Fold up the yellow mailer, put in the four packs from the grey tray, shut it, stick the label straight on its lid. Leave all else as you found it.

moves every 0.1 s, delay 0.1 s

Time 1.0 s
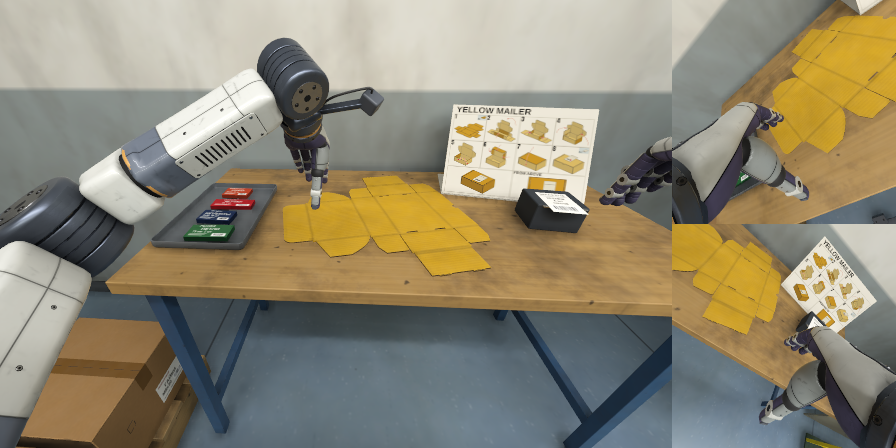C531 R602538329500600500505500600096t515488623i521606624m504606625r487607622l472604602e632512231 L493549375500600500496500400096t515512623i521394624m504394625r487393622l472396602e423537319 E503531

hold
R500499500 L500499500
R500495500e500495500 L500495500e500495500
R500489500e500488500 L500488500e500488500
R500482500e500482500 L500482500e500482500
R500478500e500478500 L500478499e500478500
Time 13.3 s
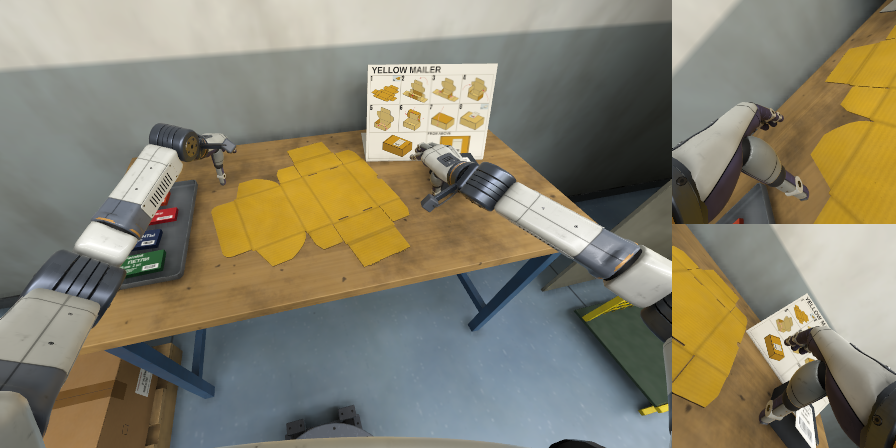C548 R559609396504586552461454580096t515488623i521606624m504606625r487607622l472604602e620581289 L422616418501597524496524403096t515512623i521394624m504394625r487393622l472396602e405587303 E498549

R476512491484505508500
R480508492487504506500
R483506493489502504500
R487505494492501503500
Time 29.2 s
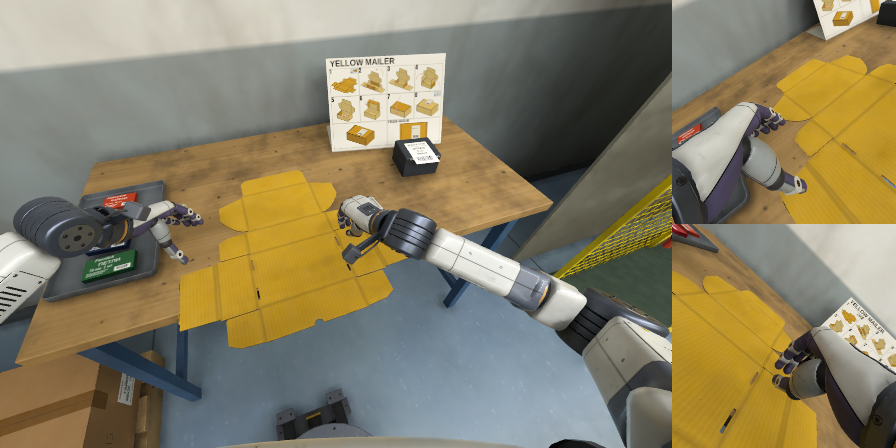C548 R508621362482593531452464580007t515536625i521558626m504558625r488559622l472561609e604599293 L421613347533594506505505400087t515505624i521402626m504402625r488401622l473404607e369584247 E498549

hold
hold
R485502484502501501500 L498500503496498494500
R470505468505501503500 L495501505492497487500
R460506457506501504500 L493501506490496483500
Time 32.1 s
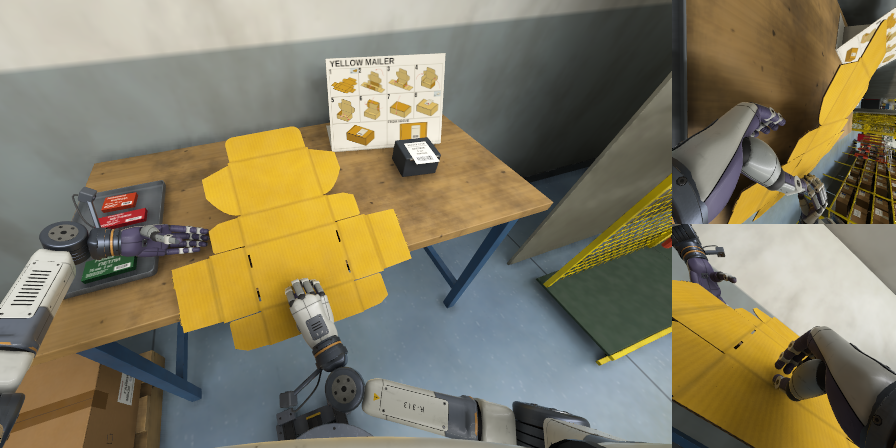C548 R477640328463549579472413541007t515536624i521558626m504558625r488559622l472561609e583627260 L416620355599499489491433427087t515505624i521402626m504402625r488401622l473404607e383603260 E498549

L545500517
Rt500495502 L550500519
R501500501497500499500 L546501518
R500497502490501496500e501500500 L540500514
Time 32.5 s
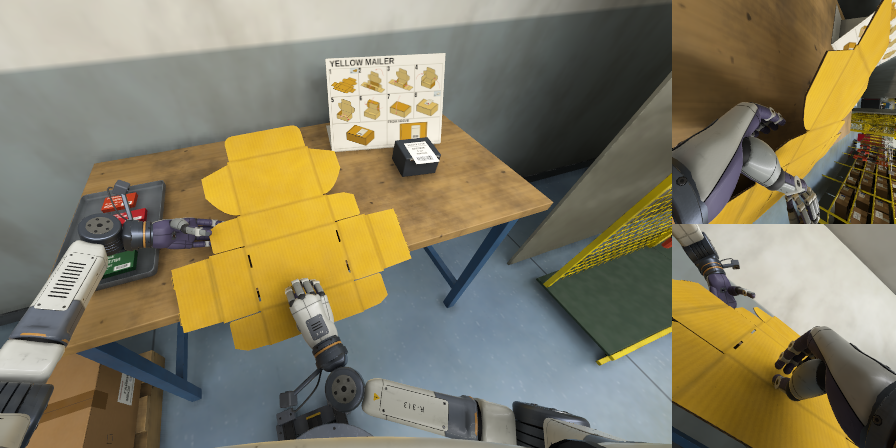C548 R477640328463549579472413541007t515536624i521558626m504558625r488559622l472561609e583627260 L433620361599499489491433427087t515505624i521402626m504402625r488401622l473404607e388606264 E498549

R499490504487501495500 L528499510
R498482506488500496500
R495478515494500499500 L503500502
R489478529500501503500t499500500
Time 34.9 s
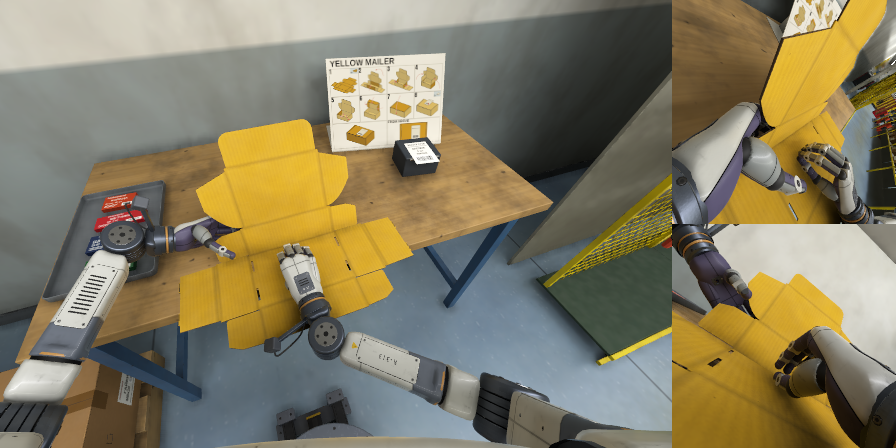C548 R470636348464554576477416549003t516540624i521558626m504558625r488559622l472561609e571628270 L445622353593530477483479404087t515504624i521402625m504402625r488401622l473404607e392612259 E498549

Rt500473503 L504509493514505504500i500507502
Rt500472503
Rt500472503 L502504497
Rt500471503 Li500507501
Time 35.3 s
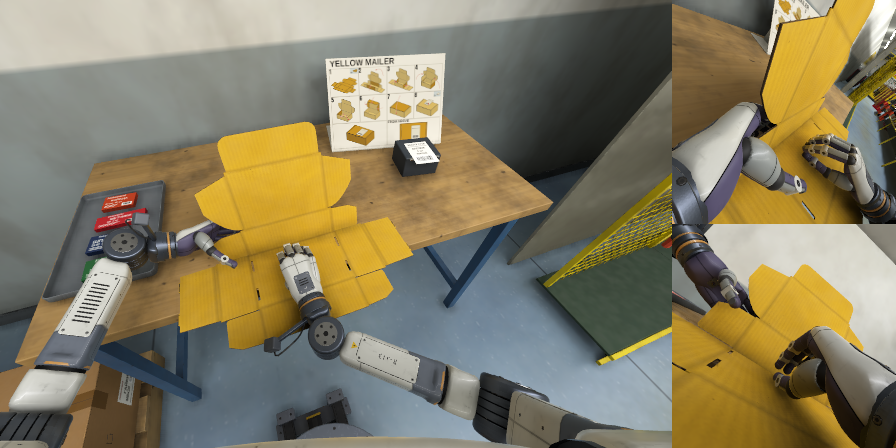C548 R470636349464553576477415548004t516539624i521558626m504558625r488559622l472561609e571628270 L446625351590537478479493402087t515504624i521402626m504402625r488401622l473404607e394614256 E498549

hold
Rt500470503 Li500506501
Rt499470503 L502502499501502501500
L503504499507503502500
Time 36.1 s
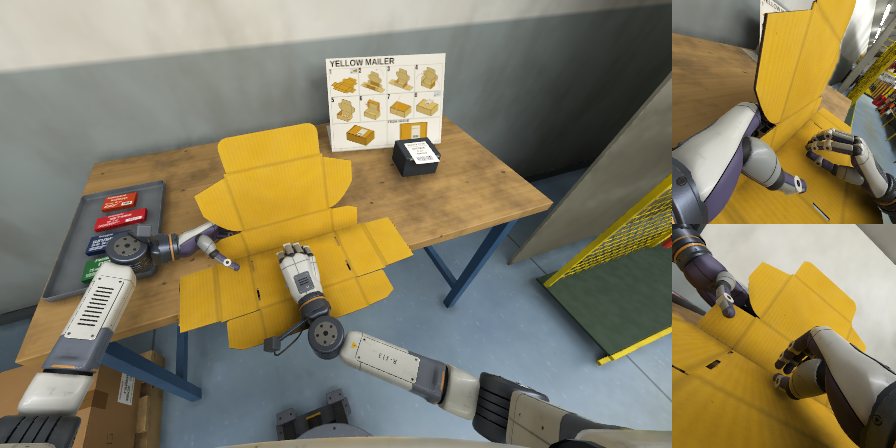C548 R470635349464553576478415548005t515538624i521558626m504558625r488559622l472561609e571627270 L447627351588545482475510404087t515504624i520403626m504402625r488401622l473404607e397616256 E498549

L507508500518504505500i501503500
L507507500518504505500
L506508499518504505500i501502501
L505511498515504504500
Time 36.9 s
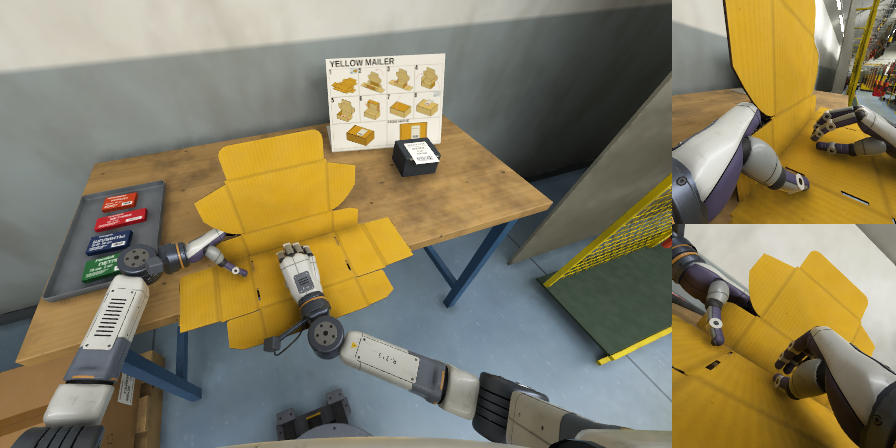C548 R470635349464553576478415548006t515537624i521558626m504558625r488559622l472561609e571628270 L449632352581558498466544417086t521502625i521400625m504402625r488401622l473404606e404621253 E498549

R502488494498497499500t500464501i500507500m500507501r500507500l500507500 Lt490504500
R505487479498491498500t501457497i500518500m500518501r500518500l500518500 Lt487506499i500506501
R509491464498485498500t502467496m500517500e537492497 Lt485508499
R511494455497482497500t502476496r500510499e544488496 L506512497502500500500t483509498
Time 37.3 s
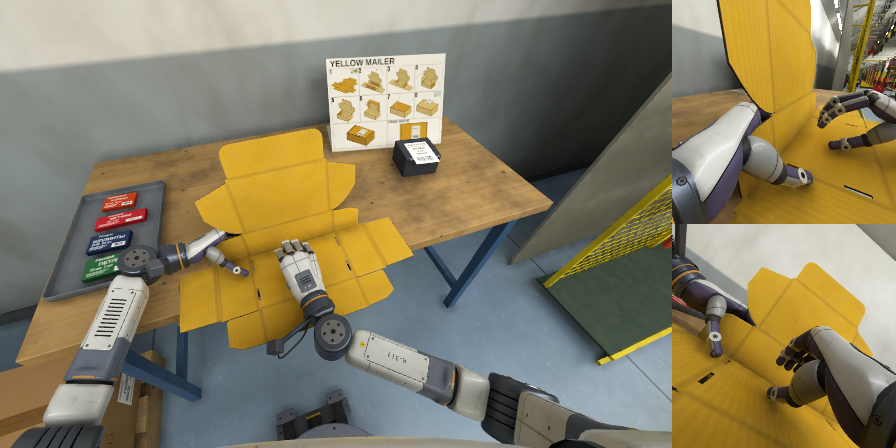C548 R471630344459555573473416548040t515514626i521569626m504569626r487570622l472572610e575627270 L448633352580560499465545418083t526499626i521400625m504402625r488401622l473404606e404621253 E498549

R511496454497482497500t502484497r500504499e543486498 Lt482510497i500507501
R509495454497481497500t499490498 Lt480511496
R509494454497481497500t502496498r500501500 Lt486505499i500504501m500501500r500506500l499502501
R509492455497481498500t501501499 Lt489499500i500505501m500502500
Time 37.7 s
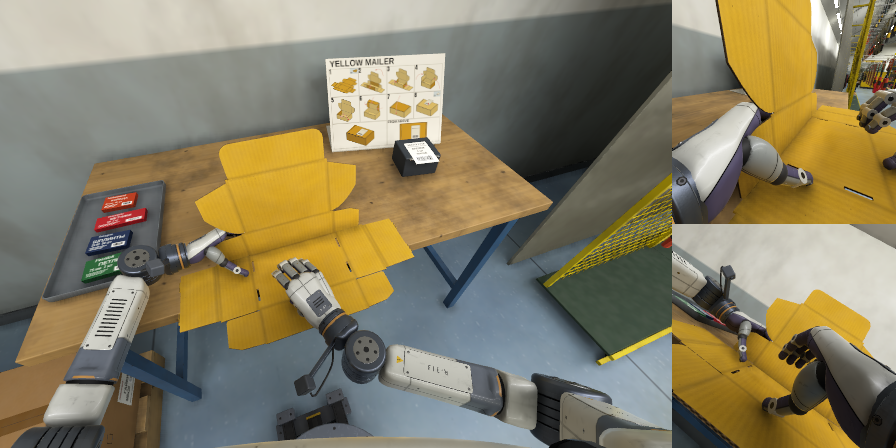C548 R474628325445559559459419542061t516500623i521576626m504576625r487577621l472578609e591622269 L449633352580560499465545418083t526500626i521402625m504402625r488401622l473404606e404621253 E498549

R509494456497481498500t502512501e533479503 L504512497
R508501460497481498500t499515502 Li500505501
R507511468498482498500t499514502 Lt488502500
R504527481498484498500t497509500 Lt488503500m500501500r500501500l500501500
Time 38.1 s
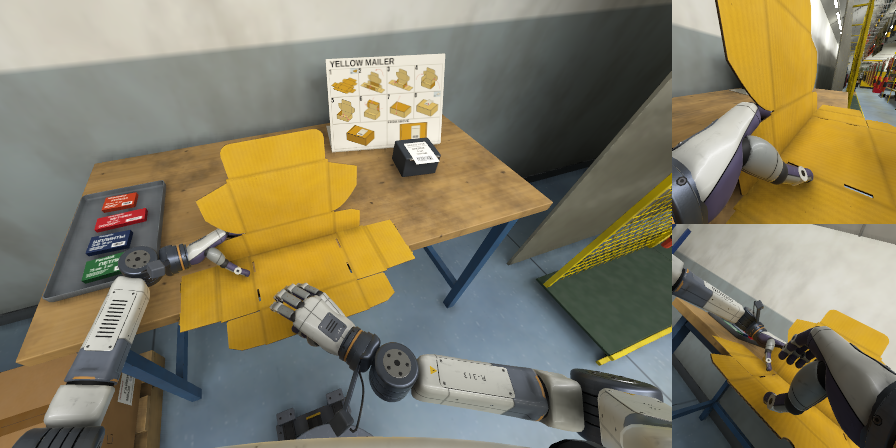C548 R477627308434562542447422533050t517511624i521576626m504576625r487577621l472578609e603615269 L449634351580560499465545418079t528497626i520401625m504403625r488407622l472407608e404621253 E498549

R500536496499488499500t498504500 Lt487504500
R495529514499494499500 Lt487505499i501504501
R490509523499498499500 Lt487506499i501503501r500501500
R490490522498501497500e499478559 Lt487507499m500499500l499496499
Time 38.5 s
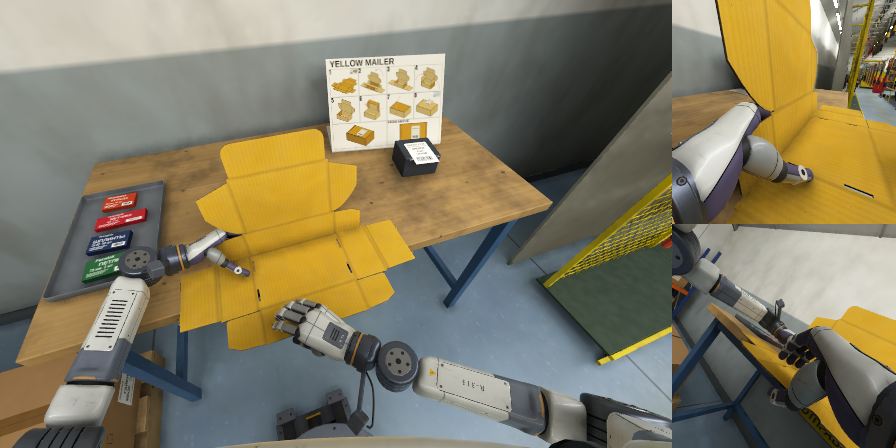C548 R476637307430564532442423526044t515517624i521576626m504576625r487577621l472578609e603618261 L449634352580560499465545418078t528496626i520401625m504404625r488408622l473411609e404621253 E498549

R494485513497502494500e504465569 Lt487507499i501503500
R498482510496504491500t498503500 Lt487507499
R495478511494505488500t497506500
R492475514492505485500t497507500
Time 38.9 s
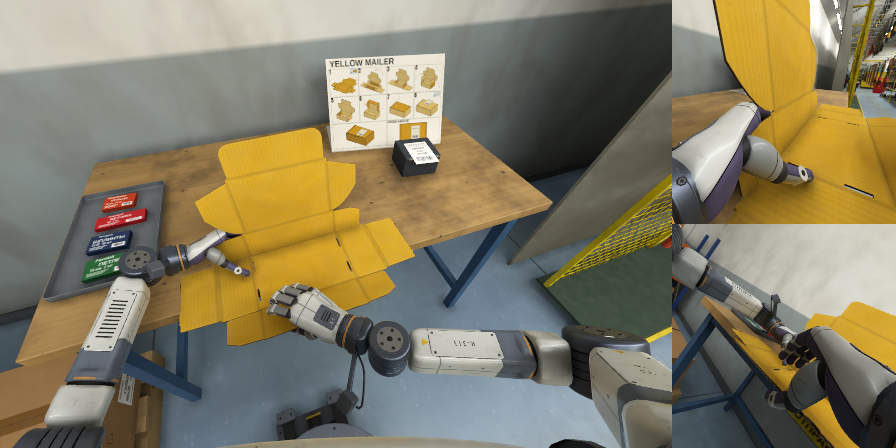C548 R474632312436571531437429532049t517512625i521576626m504576625r487577621l472578609e603607284 L449634352580560499465545418079t528497626i521401625m504403625r488408622l472408608e404621253 E498549

R490476518491505483500t497508500 Lt487508499
R489480522491506482500t498509499
R488484525490506482500t498509499 Li500502501
R487488529490505482500t499509499e464449543
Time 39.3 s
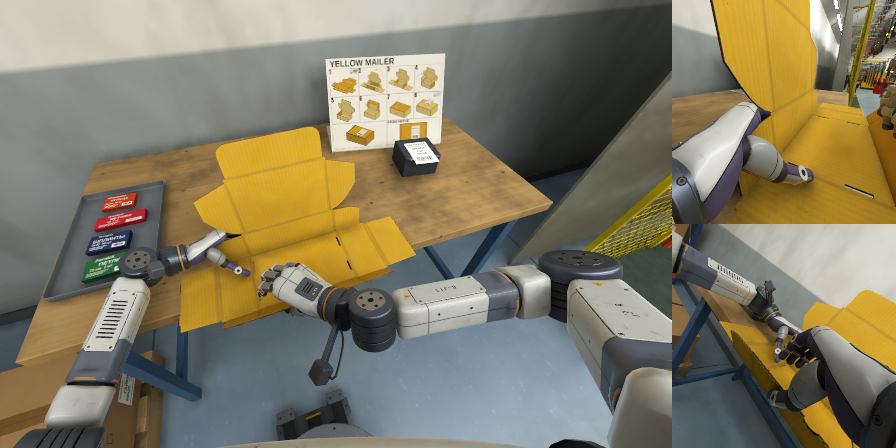C548 R471624318456586526427449545047t515514625i521576626m504576625r487577621l472578609e595590306 L449634351580559499466545418079t528497626i521402625m504403625r488408622l472408608e404621253 E498549

R485493535490504483500e463449537
R483499539491503484500t499510499e462453530
R483509541491502485500t498511499e463462522 Lt487507499
R484515538492501487500e466473515 Li501503501
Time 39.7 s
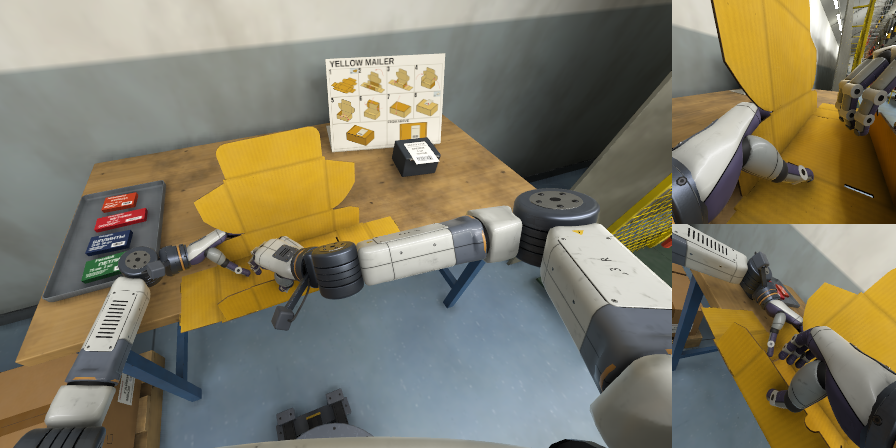C548 R466623331476596515421472554047t515514625i521576626m504576625r487577621l472578609e581572321 L449634352580560499465545418079t528497626i520401625m504403625r488408622l472408608e404621253 E498549

R490513525495500492500t498511499e478485508 Lt487506499
R498505508499500498500e495496502
R508494488504500505500 Lt487505499i501504501m500501500
R515488473508500510500t497512498
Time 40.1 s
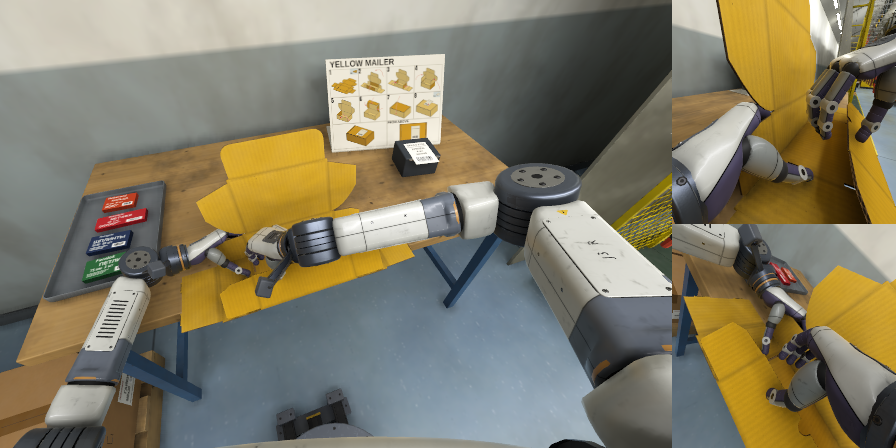C548 R463625337485598510419482556045t516516625i521576626m504576625r487577621l472578609e572565325 L449634352580560499465545418079t528496626i520401625m504403625r488408622l472408608e404621253 E498549

R519489462510498514500 L504509498t487506499
R519497460511497516500 Lt486506499i501504500
R517506463511496517500t500501500e538547467 Lt486507499m500499500
R519511471509496515500t500492501i500505500m500505500r500505500l500506500 Li501503500
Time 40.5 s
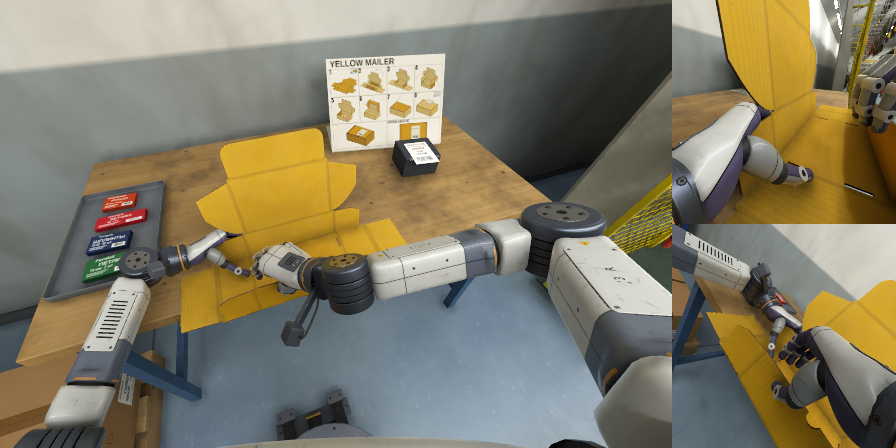C548 R469621323466591522423460550035t513526623i521576626m504576625r487577621l472578609e585577318 L449634351580560499465545418078t529496626i520401625m504404625r488408622l472408608e404621253 E498549

R530510488503502509500t501485501i500509499m500509500r500509500l501506500
R541506505497510502500t501484501i500509500 Lt486508499
R547503514493514499500i500505500l501502500e537492480
R548504516492515498500l500502500e535487482
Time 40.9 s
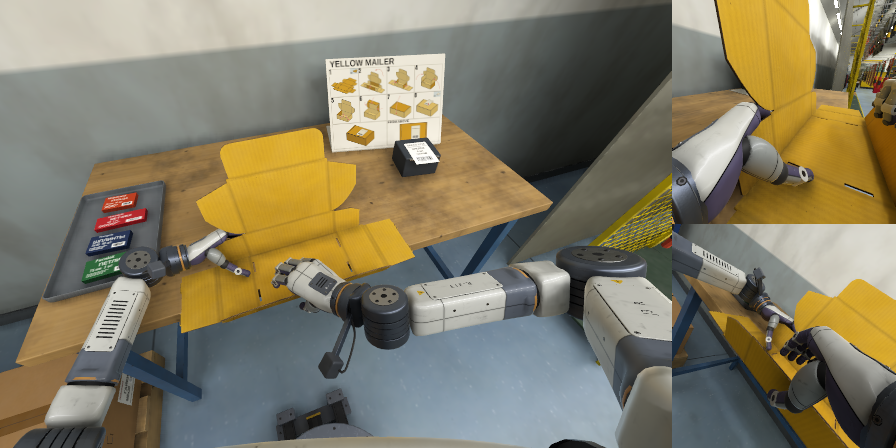C548 R481624320459587527431451553058t514512624i521585625m504584625r487585621l473584609e599587306 L449634351580560499465545418079t529497626i520401625m504403625r488408622l472408608e404621253 E498549

R547504518492515498500t501498500l500502500e533486482
R546506520492515497500l499503500e529486482
R544509523492515497500e525486483
R543512526492515497500e521487484
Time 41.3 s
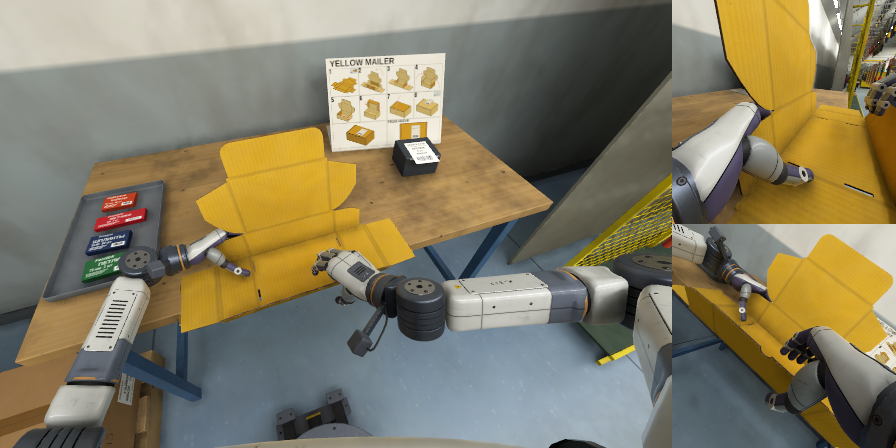C548 R500626327466591525442459570061t515509624i521585625m504585625r487586621l473588609e612582298 L449634351580560499465545418079t529497626i520401625m504403625r488408622l472408608e404621253 E498549

R541514527493515498500e518489486
R540515527493515498500
R539517528492515497500
R534517526493514497500
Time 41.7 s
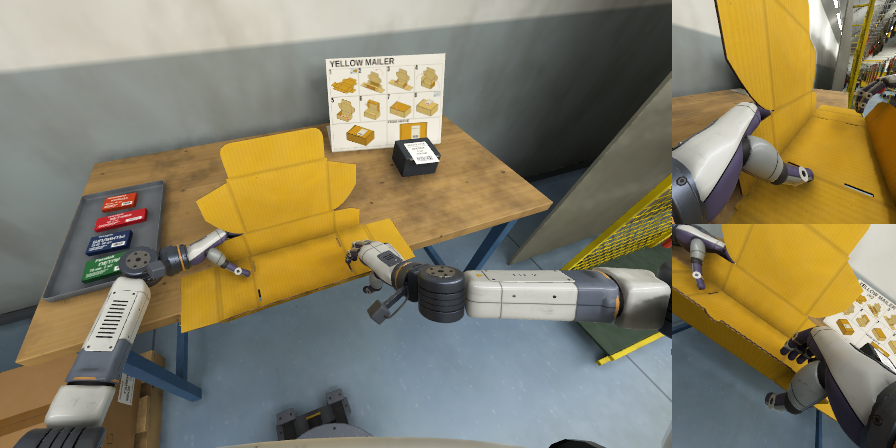C548 R517631337474594522457469585061t515509624i521585625m504585625r487586621l472588609e620577293 L449634351580560499465545418079t529497626i520401625m504403625r488408622l472408608e404621253 E498549

R522512517496509498500
hold
hold
R499501501500500500500
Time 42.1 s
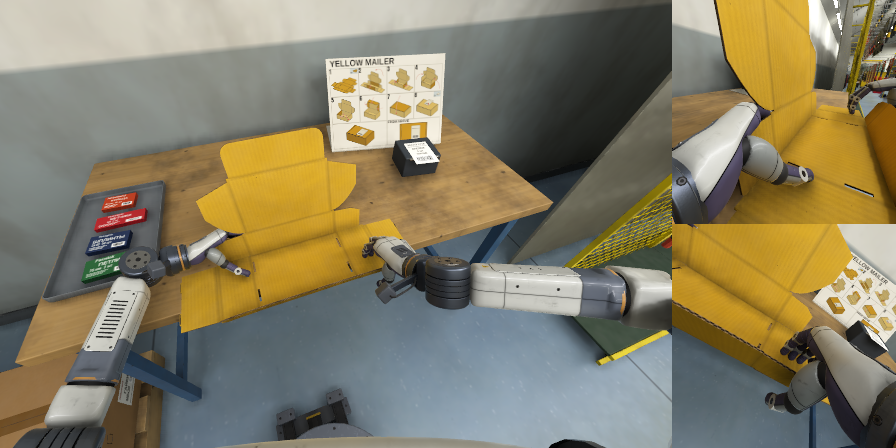C548 R524635343478596519466474590061t515509624i521585625m504585625r487586621l472588609e622576290 L449634351580560499465545418079t529497626i520401625m504403625r488408622l472408608e404621253 E498549

hold
hold
R500500500e500505497
Re501514490
Re500524483
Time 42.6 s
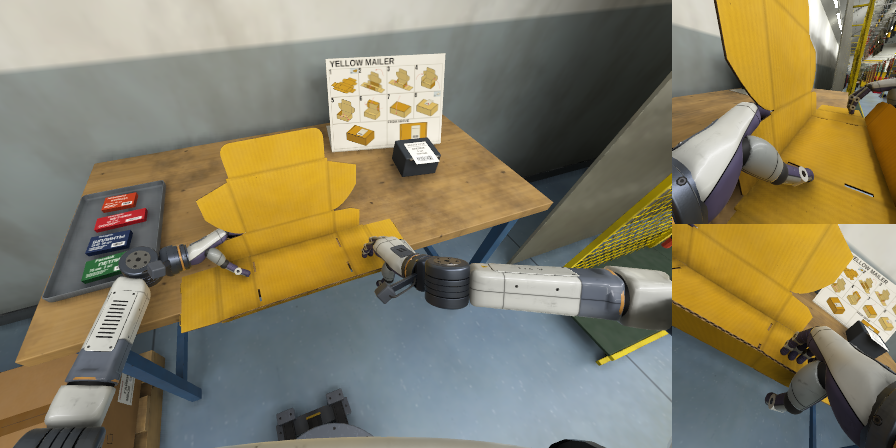C548 R524635343478596519466474590061t515509624i521585625m504585625r487586621l472588609e622576290 L449634351580560499465545418079t529497626i520401625m504403625r488408622l472408608e404621253 E498549

Re499529479
Re497530479
Re495529479
Re493530478
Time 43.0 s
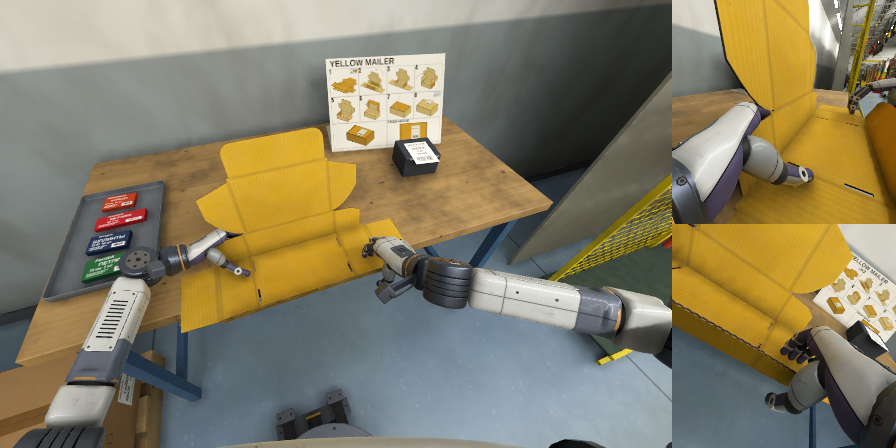C548 R524635343478596519466474590061t515509624i521585625m504585625r487586621l472588609e622586283 L449634351580560499465545418079t529497626i520401625m504403625r488408622l472408608e404621253 E498549

Re491530478
Re488531477
Re486531477
Re482532475
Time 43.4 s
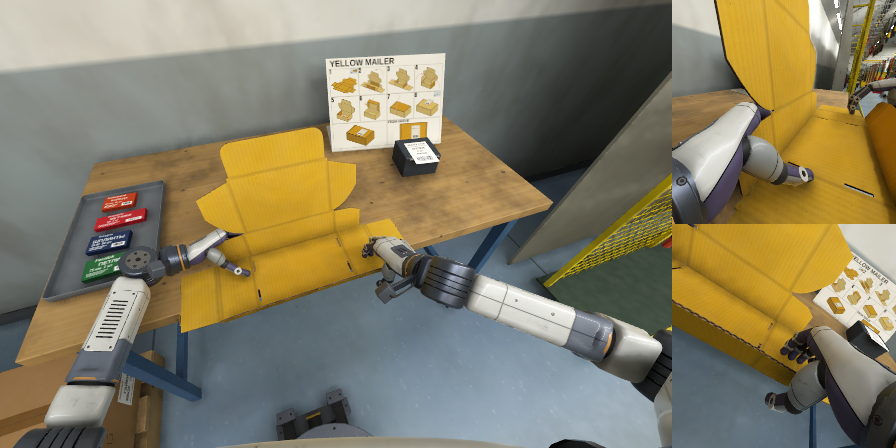C548 R524635343478596519466474590061t515509624i521585625m504585625r487586621l472588609e619598275 L449634351580560499465545418079t529497626i520401625m504403625r488408622l472408608e404621253 E498549

Re479533475
Re475532474
Re471533474
R499500501e467531474
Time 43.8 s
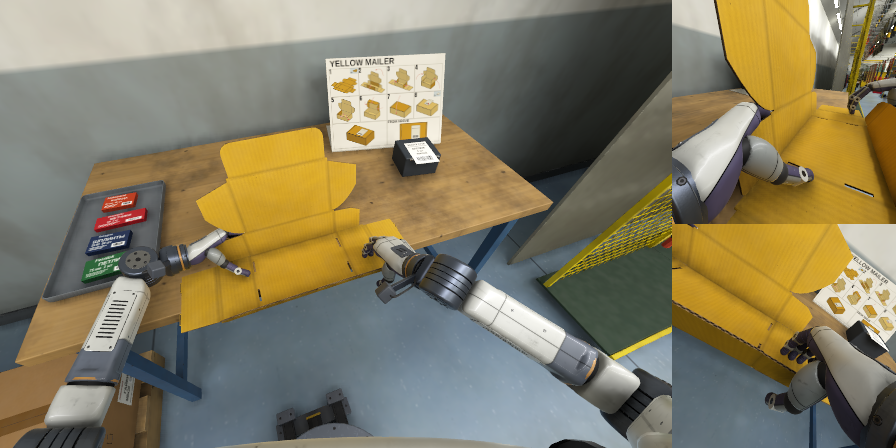C548 R524635343478596519466474590061t515509624i521585625m504585625r487586621l472588609e611611265 L449634351580560499465545418079t529497626i520401625m504403625r488408622l472408608e404621253 E498549

Re463530474
Re458529474
Re454527475
Re451524476
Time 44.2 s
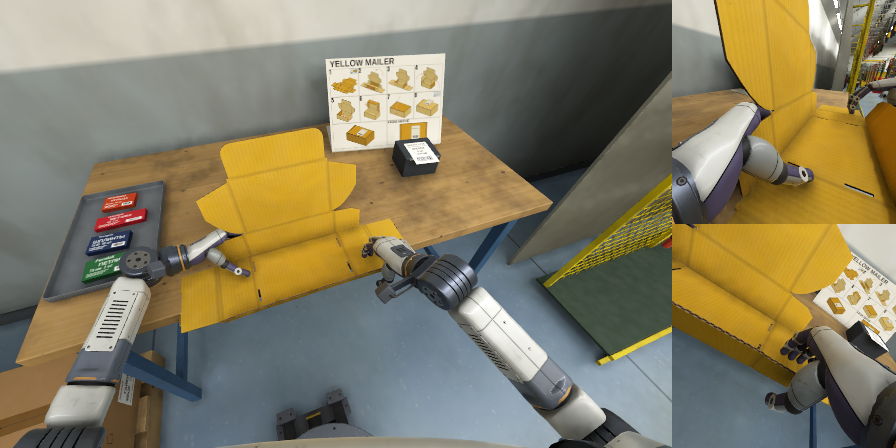C548 R524635343477596519466474590061t515509624i521585625m504585625r487586621l472588609e597623254 L449634351580560499465545418079t529497626i520401625m504403625r488408622l472408608e404621253 E498549

Re461516483
R500501501
R501501501
hold
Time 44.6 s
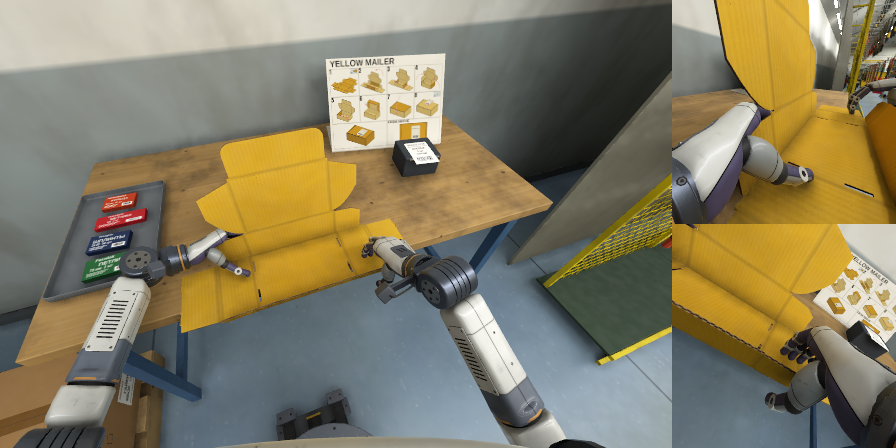C548 R524635343477596519466474590061t515509624i521585625m504585625r487586621l472588609e583629247 L449634351580560499465545418079t529497626i520401625m504403625r488408622l472408608e404621253 E498549

hold
hold
R502494514500501500500 L503508498503500501500
R503489527499501499500 L504508497504500501500
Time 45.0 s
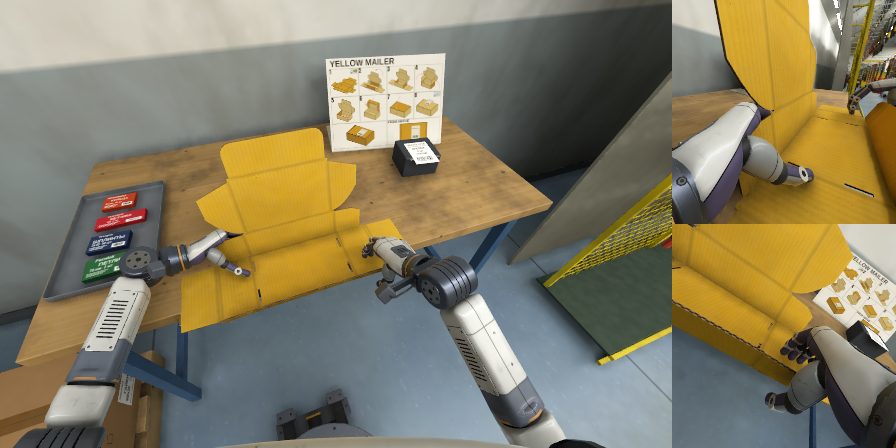C548 R524635343478596519466474590061t515509624i521585625m504585625r487586621l472588609e583629247 L449634351580560499465545418079t529497626i520401625m504403625r488408622l472408608e404621253 E498549

R496487535498501497500 L504508497504500501500
R485489533496501496500 L504508497504500501500
R473490527496501495500 L503508497505500501500
R466491520496501494500e474494541 L503508497505500501500
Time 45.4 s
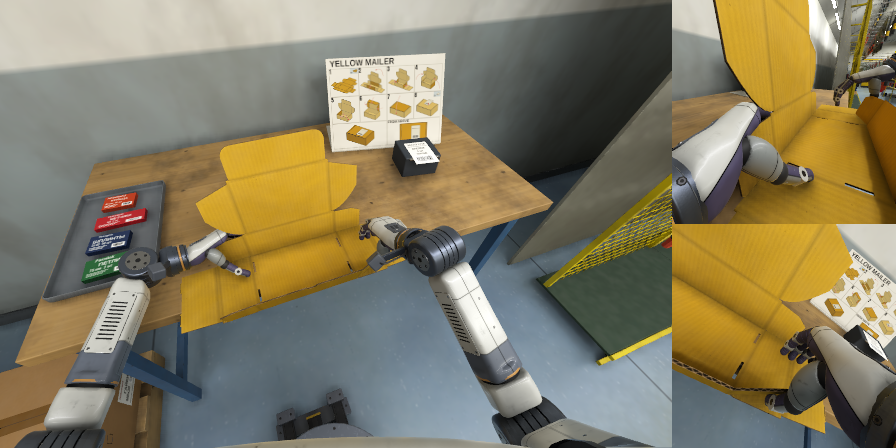C548 R522631355482597516466478592063t515507624i521585625m504585625r487586621l472588609e579628261 L449634351579561501465547419079t529497626i520402625m504403625r488408622l472408608e404622252 E498549

R462494509496501495500e485491536
R462498499496501496500e495488531
R464503489494500496500e499487528
R468507482490500496500t501502500e499487526
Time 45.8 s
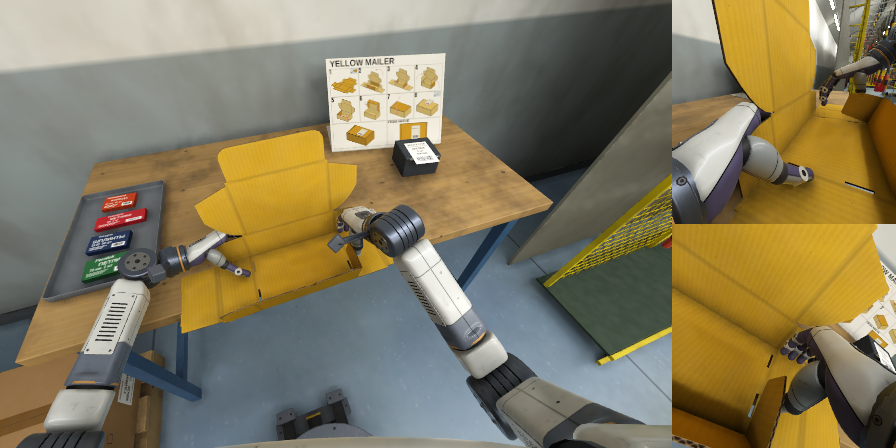C548 R507629357488599511466486593063t514507624i521585625m504585625r487586621l472588609e572625276 L449634351579561502465548420078t529496626i520402625m504403625r488408622l472408608e404622252 E498549

R476511475488500496500e499490520
R484512473488500496500e496496509
R492509480492500497500
R497503494497500499500
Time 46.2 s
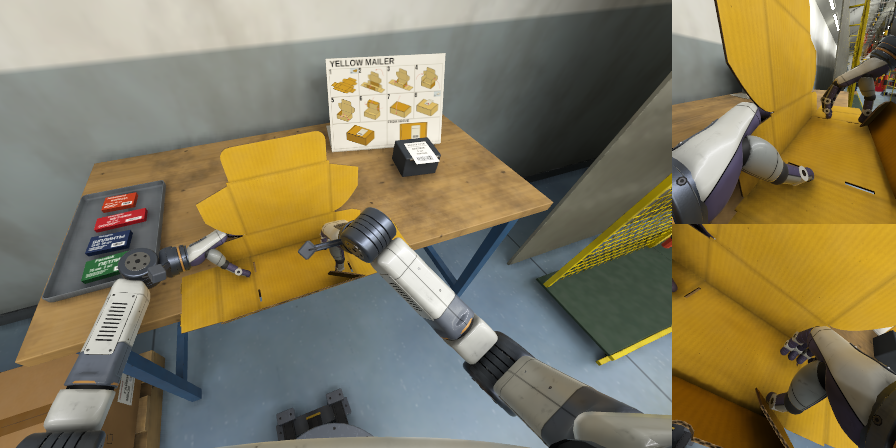C548 R499633347494600496465502594060t514510624i521585625m504585625r487586621l472588609e572621284 L449634351579561502464548420078t529496626i520402625m504403625r488408622l472408608e404622252 E498549

R503496511503500502500
R509491524508500503500t502498501
R517489527511500504500t501498501
R524491524512500504500
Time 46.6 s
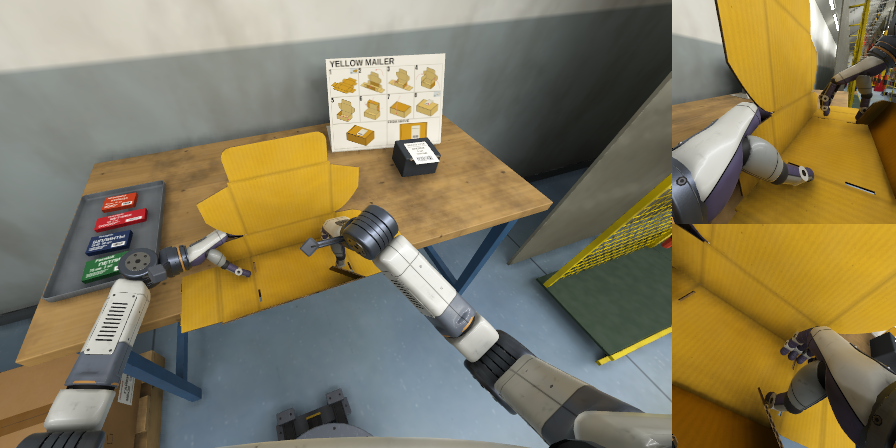C548 R500631352492600502465496594061t516509625i521585625m504585625r487586621l472588609e572621284 L449634351579561502464548420078t529496626i520402625m504403625r488408622l472408608e404622252 E498549

R532496517509500504500
R536500514505500504500t499500499
R539505516497500505500
R539509521489499507500
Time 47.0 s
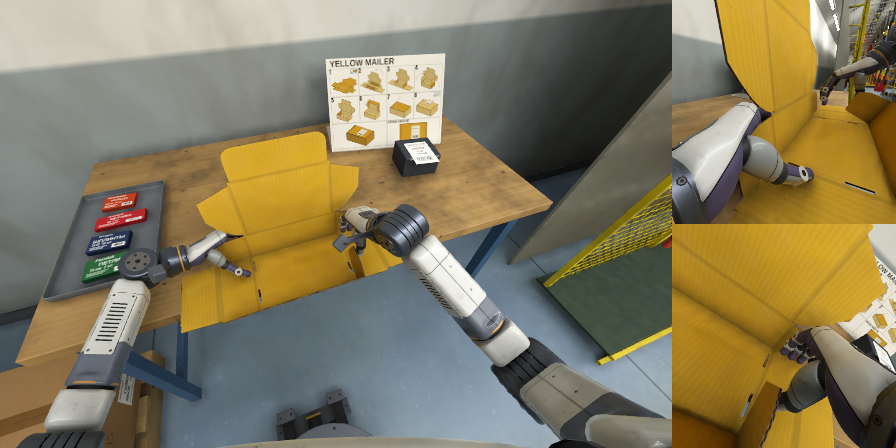C548 R513629359487598512466484593062t515508625i521585625m504585625r487586621l472588609e582620281 L449634351579561502464548420078t529496626i520402625m504403625r488408622l472408608e404622252 E498549

R540511525485499508500
R537510526484499509500
R525506531486500511500
R509502537488500512500t500506500i500495500m500495500r500495500l500495500
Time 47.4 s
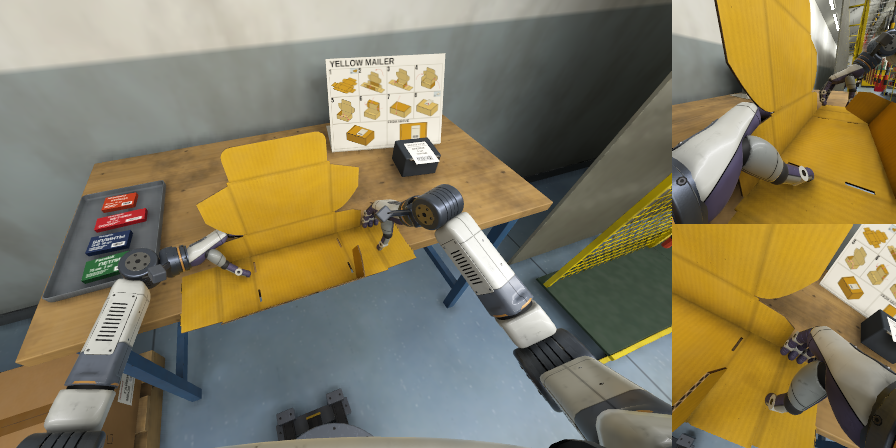C548 R527633368475597492465499594062t515508624i521585625m504585625r487586621l472588609e590615283 L449634351579561502464548420078t529496626i520402625m504403625r488408622l472408608e404622252 E498549

R489500536493500509500
R476501529
R464504515t500508500i500497500r500498500l500498500
R462506504t500500501i500499500
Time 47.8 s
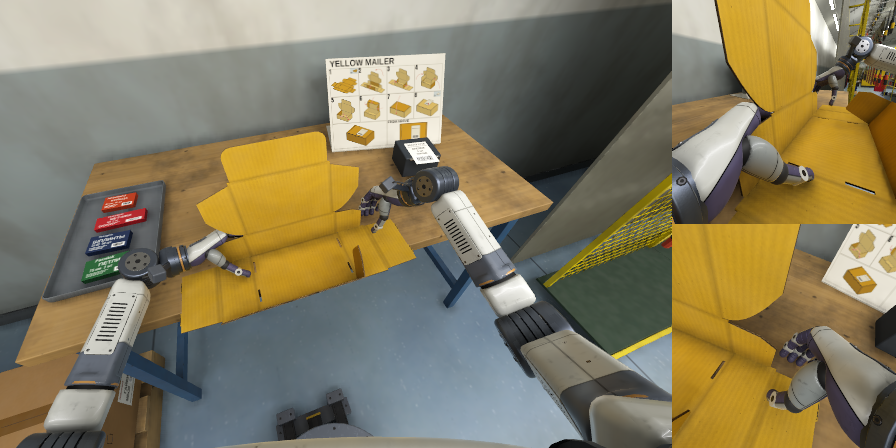C548 R522633380466592484465504594052t515514624i521580626m504580625r487581621l472583609e584611293 L449634351579561502464548420078t529496626i520402625m504403625r488408622l472408608e404622252 E498549

R473506498t500499500
R489503499
R499501500
hold
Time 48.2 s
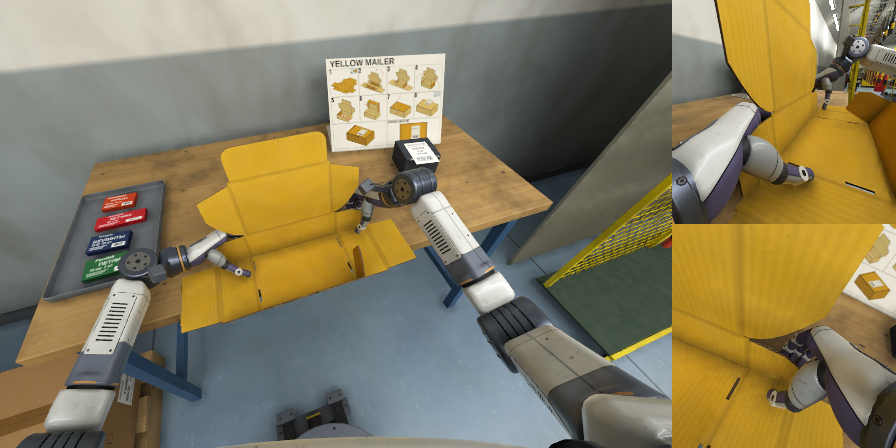C548 R514634380466593484465503594051t515514624i521580626m504580625r487580621l472582609e578612296 L449634351579561502464548420078t529496626i520402625m504403625r488408622l472408608e404622252 E498549

hold
hold
R500501501
R500502502
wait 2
